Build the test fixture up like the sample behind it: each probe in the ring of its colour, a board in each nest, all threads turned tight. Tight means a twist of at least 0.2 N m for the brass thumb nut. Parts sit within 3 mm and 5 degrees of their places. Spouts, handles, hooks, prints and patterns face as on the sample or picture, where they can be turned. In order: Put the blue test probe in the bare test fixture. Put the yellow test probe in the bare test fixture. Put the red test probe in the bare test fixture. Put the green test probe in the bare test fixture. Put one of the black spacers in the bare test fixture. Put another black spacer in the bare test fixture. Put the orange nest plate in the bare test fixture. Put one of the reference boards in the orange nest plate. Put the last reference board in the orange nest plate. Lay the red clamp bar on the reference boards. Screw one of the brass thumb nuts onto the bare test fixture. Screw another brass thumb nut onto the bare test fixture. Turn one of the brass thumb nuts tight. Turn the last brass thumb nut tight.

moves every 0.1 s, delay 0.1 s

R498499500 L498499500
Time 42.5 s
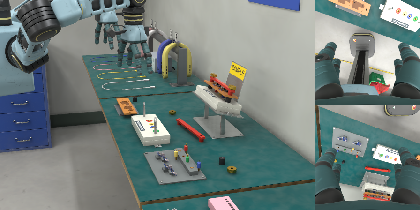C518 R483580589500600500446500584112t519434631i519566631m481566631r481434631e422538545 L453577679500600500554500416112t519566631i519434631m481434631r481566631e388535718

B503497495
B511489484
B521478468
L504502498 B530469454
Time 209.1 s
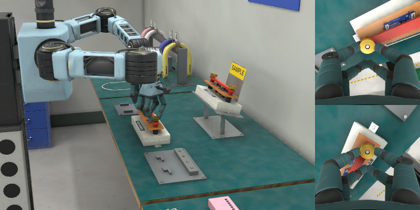C518 R497635626500600499416500446021t519481630i519519630m481504626r481495626e490571551 L484635670500600500463500407021t519518629i519481630m481495626r481505626e444561733

R512499501500574500500 L509499508500574499500
R512499498500574500500 L510499506500574500500
R511499496500574500500e499498499 L511499504500574500500
R510499494500574499500 L512499501500574500500
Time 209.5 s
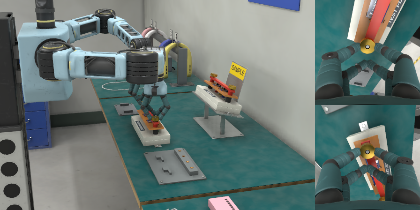C518 R501635627500600500403500524021t519481630i519519630m481504626r481495626e490572551 L486635673500600500407500464021t519518629i519481630m481495626r481505626e444563734

R508499491500574499500 L511499499500574499500
R506499490500573499500 L511499496500573499500e506501494
R504499490500565500500 L509499495500565499500
R502499491500554500500 L506499495500554500500
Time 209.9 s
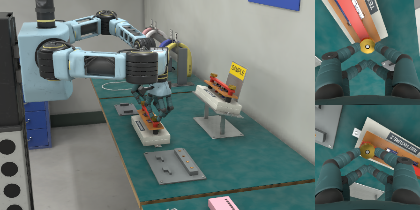C518 R504635624500600500451500587021t519481630i519518630m481504626r481495626e489572549 L490635673500600500410500543021t519518629i519481630m481495626r481505626e445564733

R501499494500536500500 L504499496500536500500
hold
Lt500475488i500540474m500524483r500476482
Lt500481492i500533482m500517489r500482489
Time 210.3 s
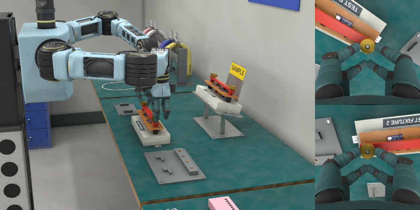C518 R504635623500600500488500599021t519481630i519518630m481504626r481495626e489572548 L492635672500600500433500574021t519518629i519481630m481495626r481505626e446564732

Ri501457470 Lt500487495i500525488m500510495r500490494
Lt499489497i500521491m500506497r500494497
Rt500523490i501465480m500477484r500523485 Lt500492498i500516494m500505498r500495498
R499499500500498500500t500508498i500487496m500492496r500508496 L498499500500498500500t500497499i500506498m500502499r500498499
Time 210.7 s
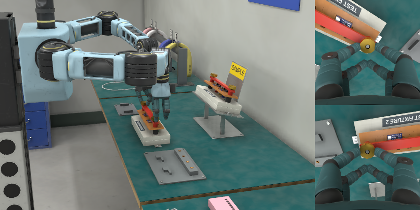C518 R504635623500600500489500599021t519481630i519518630m481504626r481495626e489572548 L492635672500600500434500575022t519520630i519481630m481494626r481506626e446564732

R498499501500494500500t500499500i500501500m500501500r500499500 L498499501500494500500t500500499i500499500m500499500r500500499
R498498503500480500500t500497500i500503500m500503500r500497500 L496499502500480500500t500502500i500497500m500498500r500502500
R497498505500464500500t500495500i500505500m500504500r500496500 L494498503500463500500t500504500i500496500m500496500r500504500
R495498507500448500500t500492500i500507500m500515503r500486503e502496507 L491498504500447500500t500508501i500493500m500486503r500514503
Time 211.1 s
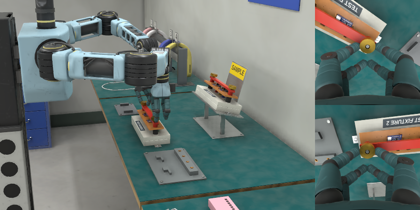C518 R504634623500600500477500597027t519478630i519522631m481507627r481492627e489572549 L491634672500600500425500566027t519522630i519478631m481492627r481508627e446564732

R493498508500437500500i500507500m500517503r500485503 L489498504500437500500t500508501i500495501m500484504r500516504e495495504
R492498508500431500500t500498500i500503500m500515503r500486503 L488498502500431500500t500503500i500497500m500486503r500514503
R490499507500428500500t500501501m500509502r500491502 L488498500500428500500t500499500i500499500m500491502r500509502
R489499505500427500500m500505502 L487499498500427500500r500505501
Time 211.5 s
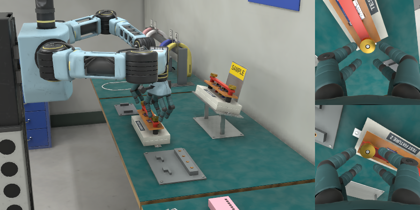C518 R502634626500600500421500561039t519472630i519528631m481523630r481477630e490571551 L488634673500600500400500504039t519528631i519473631m481477630r481523630e444563734

R488499503500427500500m500503501r500497501 L488499496500427500500m500497501r500503501
R488499500500427500500 L489500494500426500500e501496498
R488500498500427500500 L491500492500426500500e503495496
R489500496500427500500m500501500 L493499490500426500500r500501500e504494495
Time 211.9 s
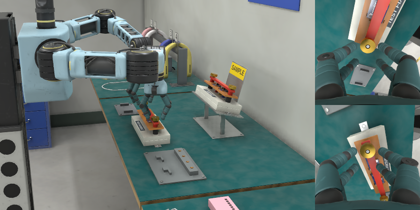C518 R499634627500600500401500485038t519473631i519528631m481526631r481474631e490571551 L485634672500600500428500430038t519527631i519473631m481474631r481526631e444562734

R490500494500427500500 L495499488500427500500e506496493
R491499492500427500500 L497499488500427500500e507496492
R492499491500427500500 L499499488500427500500e508497491
R494499489500427500500 L502499489500426500500e508497491
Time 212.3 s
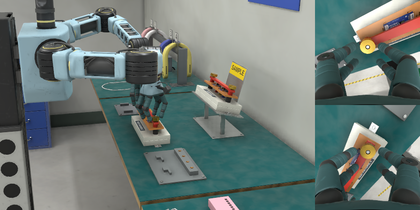C518 R496634625500600500442500418038t519473631i519528631m481527631r481473631e489571549 L484634668500600500501500400038t519527631i519473631m481473631r481527631e446560732

R496500489500427500500 L504500489500426500500e509497489
R499500489500427500500 L506500490500426500500e508496490
R501499489500427500500 L507499492500427500500e507497491
R503499489500427500500 L509499494500427499500e506497492
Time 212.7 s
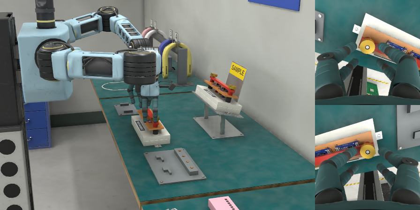C518 R495634621500600500519500402038t519473631i519528631m481527631r481473631e488571545 L485634665500600500574500432038t519527631i519473631m481473631r481527631e448559728

R505499490500427500500 L510499496500427499500e505497493
R507499492500427500500 L510500498500426499500e504496494
R509499494500427500500 L510501500500428500500e504497494
R510499496500427500500 L509501502500435500500e503497495
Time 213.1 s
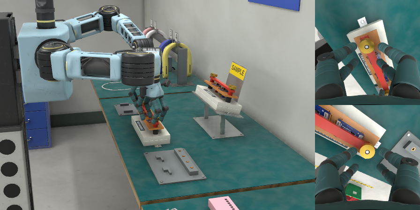C518 R497634618500600500584500446038t519473631i519528631m481527631r481473631e487571543 L489634664500600500600500507038t519527631i519473631m481473631r481527631e450558726

R510500497500427500500 L507501503500446500500
R510500500500427500500 L504500503500464500500
R509501502500429500500
R508501504500436500500
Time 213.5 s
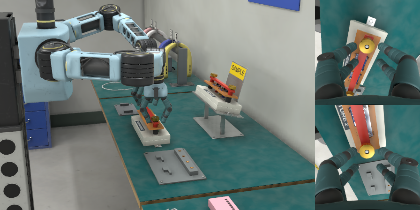C518 R501634618500600500597500523038t519473631i519528631m481527631r481473631e487571543 L491634665500600500581500558038t519527631i519473631m481473631r481527631e450557725

R506501504500447500500
R504500503500464499500e502497506
hold
hold
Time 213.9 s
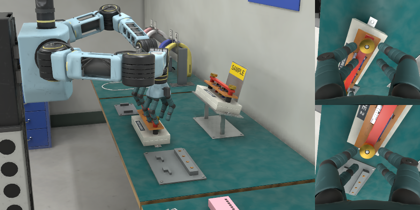C518 R503634619500600500571500570038t519473631i519528631m481527631r481473631e488571544 L491634665500600500579500562038t519527631i519473631m481473631r481527631e450557725

hold
hold
hold
R498500500t500506500i500495500m500494500r500506500 Lt500495500i500506500m500506500r500494500
R498499500500501501500t500503499i500496499m500496499r500504499 L500500500499501499500t500497500i500504499m500505499r500495499
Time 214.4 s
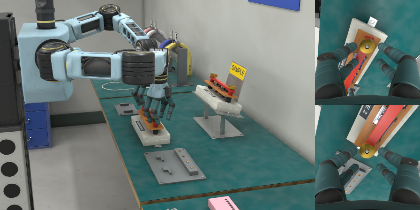C518 R503634619500600500568500573038t519474631i519527631m481527631r481474631e488570545 L491634665500600500579500561037t519527631i519473631m481474631r481527631e450557725

Rt500513496i500480494m500480494r500520494 Lt500488497i500520494m500520494r500480494
R498499500500502500500t500505500i500496500m500496500r500505500 L499500500499502499500t500496500i500504500m500505500r500495500
R498500500500504500500t500498501i500503501m500498501r500502501 L499500500500504500500t500497501i500497501m500502501r500498501
R498500499500508500500t500501500i500497500m500501501r500500501 L498499500500508500500t500497500i500507499m500503500r500497500
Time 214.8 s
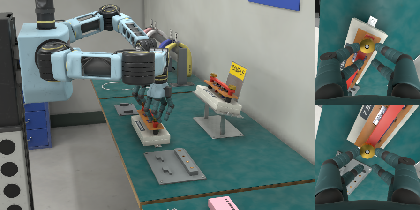C518 R503634619500600500569500572026t519479631i519521630m481516629r481485629e488570545 L491634664501600499580500560025t519520630i519478630m481485629r481515629e450558726

R497500498500519500500t500514495i500477492m500481492r500519492 L496500499500520500500t500485494i500527489m500523490r500478490
R495500497500532500500t500527487i500461479m500464478r500535478 L494500497500535500500t500475486i500542475m500537476r500464476
R492499497500547500500t500530484i500458473m500463474r500537474 L491500498500551499500t500473485i500543471m500533475r500467475
R490499497500559500500m500472479r500528479 L489499498501564499500t500472485i500544471m500529478r500471479e499501502
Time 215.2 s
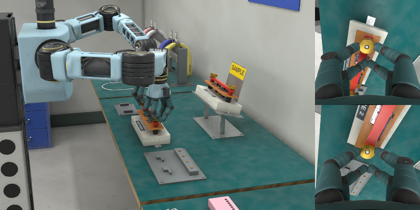C518 R502634618500600500584500554021t519481630i519519630m481505626r481495626e487571544 L490634664500600499592500539021t519517629i519480630m481496626r481505626e450559726

R489499498500566500500t500529485i500458472m500471479r500529479 L488499500501572499500r500471479e497501505
R488499500500570500500 L487499503501575500500i500544470e496502506
R488499502500571500500 L488499506500577500500r500471478e494502508
R489499504500572500500 L489499508500577500500
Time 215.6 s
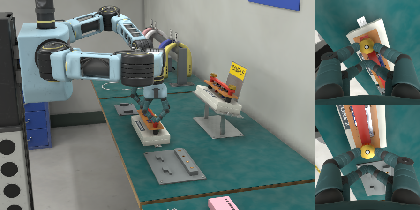C518 R499634618500600500599500486021t519482630i519519630m481505626r481496626e487571543 L487635664500600500593500463021t519517629i519480630m481496626r481505626e449559728

R490499506500572500500 L491499510500577499500
R491499508500572500500 L493499512500577499500
R493499509500572500500e504499509 L496499513500577499500e493505508
R495499510500572500500e504498510 L498499513501578499500e493503508
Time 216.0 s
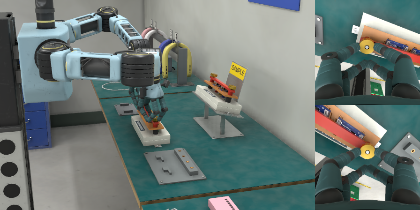C518 R496634619500600500559500420021t519482630i519519630m481505626r481496626e488571544 L484635666500600499533499406021t519518629i519480630m481495626r481505626e446561731

R497499511500572500500 L501499513500578499500e493503508
R499499511500572500500 L504499513500576499500e493503508
R501499511500571500500 L505499511500568499500i500543471r500472479
R503499510500570500500 L506499508500556499500
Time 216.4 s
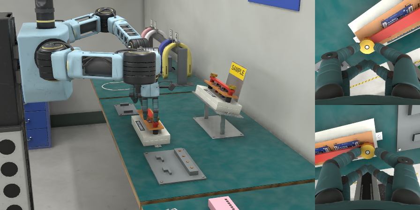C518 R495634623500600499484499401021t519482630i519519630m481505626r481496626e489571548 L484635670500600499451500413021t519518629i519481630m481495626r481505626e444561734

R504499508500563500500 L505499505500537500500
R504499506500552500500 L503499503500520500500
R503499504500535499500
hold
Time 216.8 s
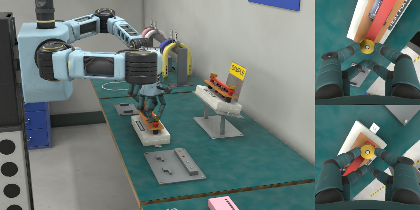C518 R496635626499600500427499432021t519482630i519519630m481505626r481496626e490572550 L485635672500600499420500440021t519518629i519481630m481496626r481505626e443562734

hold
hold
hold
hold
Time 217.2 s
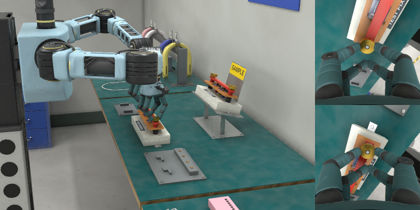C518 R497635626500600500420500440021t519482630i519519630m481505626r481496626e490572550 L485635672500600499419500441021t519518629i519481630m481496626r481505626e443562734

L499500500500500500500
hold
Ri500457471m500471478r500529478
hold
Rt499525489i500462477m500475482r500525482 Lt499476489i500538478m500525483r500475483
R499499500501500500500t500511496i500482493m500488494r500512494 L500499500500499500500t500489496i500518493m500511494r500489494
R499499500501498500500t500499500i500501500m500501500r500499500 L500499500501497500500t500501500i500499500m500499500r500501500
R498499499502493502500t501497500i500503500m500504500r500496500 L500499499502491502500t500503500i500497500m500496500r500504500
R498499498504486504500t500496500i500504500m500506500r500494500 L499499498504485503500t500504500i500495500m500494500r500506500
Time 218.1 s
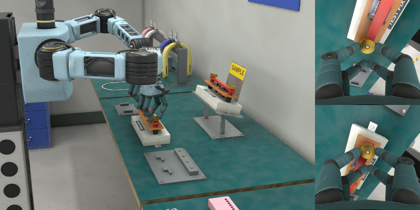C518 R497634626499600501421500438026t519479630i519522630m481508627r481493627e489572550 L485635672500600500421500438026t519521630i519479630m481493627r481507627e444562734

R498501497505482505500t500492500i500507500m500515502r500484502 L499501497505482505500t500507500i500492500m500485502r500515502
R498502496506481505500t500493500i500507500m500516503r500483503 L498502497506481505500t500508501i500495501m500484504r500516504
R498502497505486504500t500497501i500503500m500514503r500486503 L498502497504486504500t500505501m500486503r500514503
Rr500491502 L498501499503491502500t500500501m500491502r500509502
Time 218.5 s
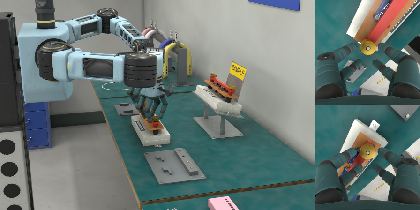C518 R496635625493600505435500424039t519472630i519528631m481522629r481478629e488573547 L485635671494600505434500424040t519529631i519473631m481478630r481522630e447562730

R498500499501496501500m500505502 Lr500505501
Rm500502501 Lr500502501
hold
hold
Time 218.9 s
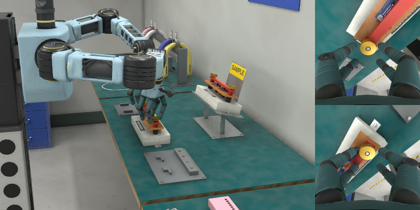C518 R496635625492599506437500422038t519473631i519528631m481527631r481473631e488574546 L485635671493600506437500422038t519527631i519473631m481474631r481527631e448562730

R500500500500501500500t500503500i500497500m500497500r500502500 L499499499500501501500t500496500i500504500m500503501r500497501
R500500501500502500500t500512500i500489500m500488500r500511500 L499499499500502501500t500488500i500513500m500511501r500489500
Lt500488500m500511500r500488500
R499499501500502500500t500511500i500489500m500488500r500511500 L499499500500502500500i500512500m500512500r500488500
R499499500500504500500t500505498i500492498m500493498r500506498 L500499501500503500500t500492497i500513495m500511496r500490496
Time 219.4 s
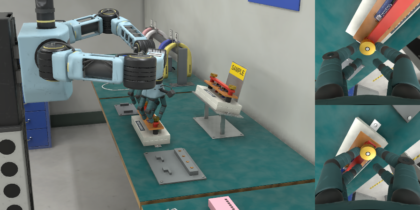C518 R496635625492599506436500423025t519481632i519522632m481516631r481483631e488574547 L485635671492600506436500423024t519520632i519479633m481484631r481516631e448562730

R499500500500507500500t500517492i500474488m500478489r500521490 L500500501500505500500t500480490i500531483m500525486r500476486
R500500501500515500500t500528484i500459474m500467476r500533477 L501500502500512500500t500470482i500543469m500535473r500465473
R502500502500524500500t500531482i500457470m500468475r500532476 L501500502500520500500t500469482i500543470m500528478r500471478
R502499503500531500500t499532482i500455470m500472478r500529479 L502499502500525500500t500467482i500544469m500528479r500471479
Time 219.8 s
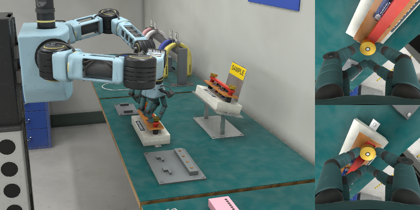C518 R497635625493599507426499433021t519482630i519520631m481504625r481494626e488574546 L485635671493599507428499431021t519519630i519482631m481496626r481505626e448562730

R503499503500534499500 L502499503500528500500m500528479
R503499503500536499500 L503499502500529500500t499468483
R503499502500535499500 L503499502500530499500
R503499502500532500500 L503499502500530500500e501497498
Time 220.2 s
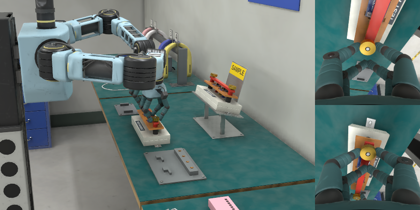C518 R498635626496600509406500465021t517483630i519520631m481504626r481494626e488574546 L486635672495599509410500457021t519519630i519482631m481495626r481505626e448562729

R502499501500526500500 L503499502500529500500
R501499501500518500500 L503499501500526500500
L502499501500522500500
hold
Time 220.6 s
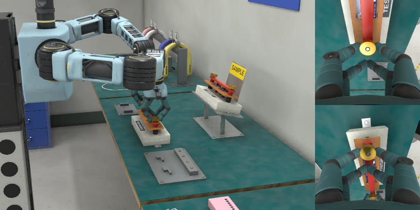C518 R499635626498600510401500488021t517483630i519520631m481504626r481494626e488574546 L488635673498599510401500485021t519519630i519482631m481495626r481505626e448562729

L500499501499508500500
hold
hold
Rt502531483i499456469
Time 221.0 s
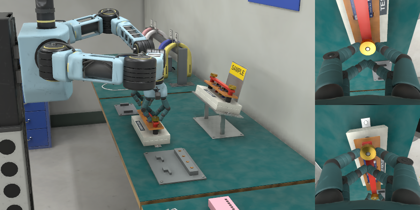C518 R499635627498600510401499488021t517483630i519520631m481504626r481494626e488574546 L488635673499600510400500491021t519519630i519482631m481495626r481505626e448562730

hold
R499499500500502499500i499456469 L500499500500501500500
R500499500500507499500i499456469 L500499500500506500500
R501499500500514500500i499456469e500497499 L501499500500512500500
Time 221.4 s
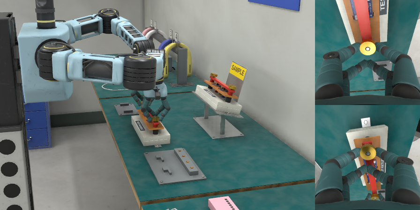C518 R499635627499600510400500490021t519483630i519520631m481504626r481494626e488574546 L488635673499600510400500493021t519519630i519482631m481495626r481505626e448562730

R502499500500522500500i499456469 L502499500500517500500
R503499500500529500500t500531483i499456469 L502499500500518500500
R503499499500529500500i499456469 L501499500500514500500
R502499499500526500500i499456469
